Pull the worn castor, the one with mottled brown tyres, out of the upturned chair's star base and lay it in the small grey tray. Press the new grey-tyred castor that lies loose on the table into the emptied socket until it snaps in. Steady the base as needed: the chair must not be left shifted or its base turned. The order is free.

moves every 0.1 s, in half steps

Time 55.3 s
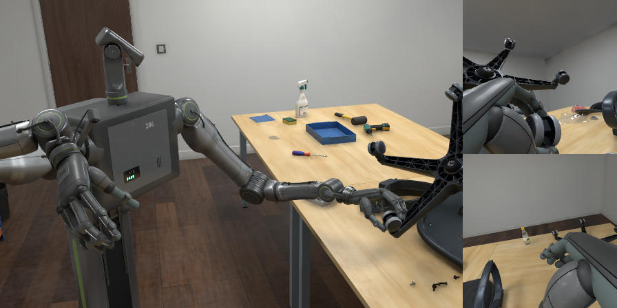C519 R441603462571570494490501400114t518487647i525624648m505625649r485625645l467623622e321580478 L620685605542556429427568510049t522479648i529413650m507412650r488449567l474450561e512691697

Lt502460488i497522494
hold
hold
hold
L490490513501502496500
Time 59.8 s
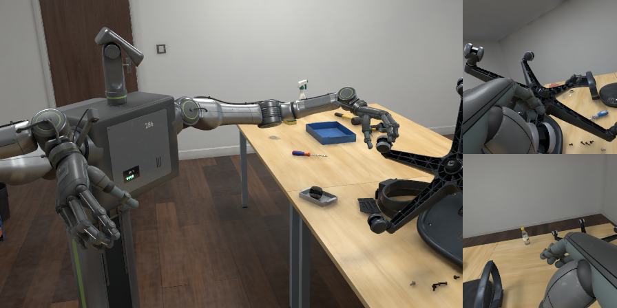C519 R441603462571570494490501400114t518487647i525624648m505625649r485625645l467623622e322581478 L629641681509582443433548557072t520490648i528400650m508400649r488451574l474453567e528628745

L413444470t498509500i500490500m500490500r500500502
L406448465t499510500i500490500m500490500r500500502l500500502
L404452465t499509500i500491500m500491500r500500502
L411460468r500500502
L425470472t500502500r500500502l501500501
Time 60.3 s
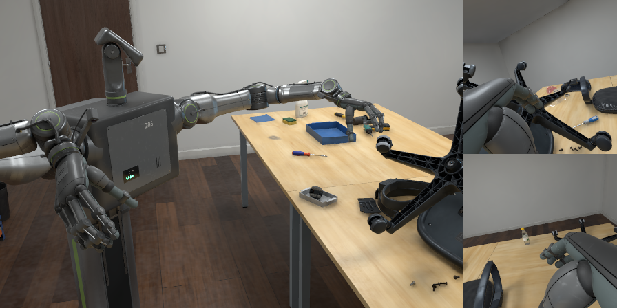C519 R440603462571570494490501400114t518487647i525624648m505625649r485625645l467623622e322581478 L611631675510582443433548557101t518504648i529385650m508385650r488451576l474453570e516611760

L450482481r500501502
hold
hold
hold
R496498501
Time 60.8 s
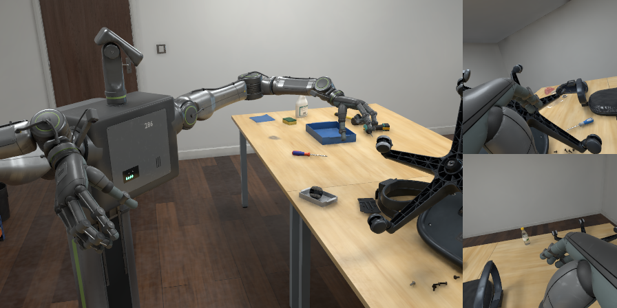C519 R440603462571570494490501400114t518487647i525624648m505625649r485625645l467623622e322581478 L605629672509582443433548557102t518505648i529385650m508385650r488452578l475453571e512602762

hold
hold
hold
hold
hold
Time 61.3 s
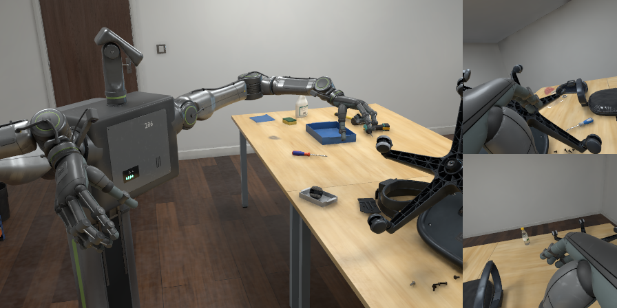C519 R440603462571570494490501400114t518487647i525624648m505625649r485625645l467623622e321581478 L605629673509582443433548557102t518505648i529385650m508385650r488452578l475453571e512602763

hold
hold
hold
hold
hold
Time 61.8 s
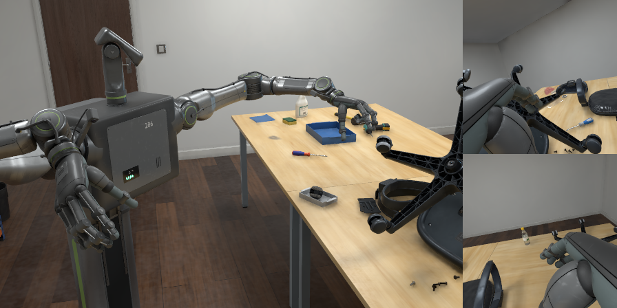C519 R440603462571570494490501400114t518487647i525624648m505625649r485625645l467623622e322581478 L605629673509582443433548557102t518505648i529385650m508385650r488452578l475453571e512602763

hold
hold
hold
hold
hold
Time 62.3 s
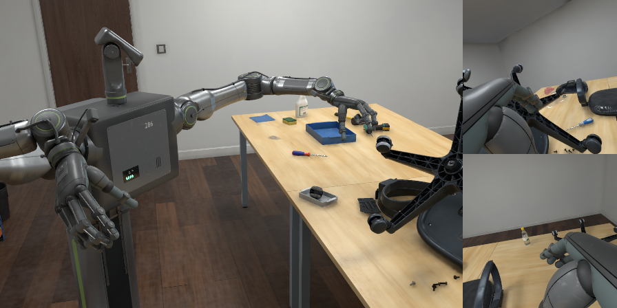C519 R440603462571570494490501400114t518487647i525624648m505625649r485625645l467623622e321581478 L605629673509582443433548557102t518505648i529385650m508385650r488452578l475453571e512602763

hold
hold
hold
hold
hold
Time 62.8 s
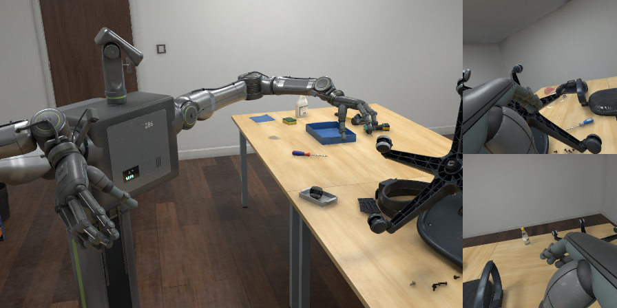C519 R440603462571570494490501400114t518487647i525624648m505625649r485625645l467623622e321581478 L605629673509582443433548557102t518504648i529385650m508385650r488452578l475453571e512602763

done
